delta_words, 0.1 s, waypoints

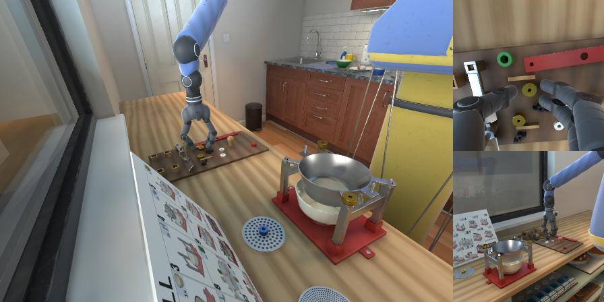R -137 412 804, 0 100 0, 95 0 31, 38, tips 0 -31 177, 15 29 178, -15 30 178. Base. Camera 455, -3 49 87, 100 6 0

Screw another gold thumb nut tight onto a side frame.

R down 9 cw 1 close 19t500510500i500492500m500491500 B499500500
